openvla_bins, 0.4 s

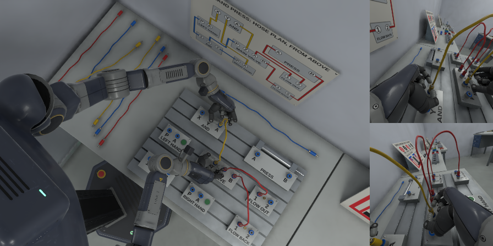R 118 144 1166, 56 -32 76, 64 76 -15, 9, tips 19 29 106, 18 64 108, 7 44 65, -10 42 58, -22 41 52. L 136 8 1196, -11 85 52, -99 -15 3, 9, tips 18 -29 107, 19 -63 108, 6 -44 66, -10 -42 58, -22 -40 53. Base. Camera 1237, 0 -20 -98

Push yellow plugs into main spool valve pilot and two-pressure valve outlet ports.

129 126 121 128 128 128 6 128 132 128 128 124 128 128 128 132 128 127 133 129 127 134 128 127 120 128 128 128 5 127 124 127 128 131 128 128 128 132 128 129 134 128 128 131 128 128 128
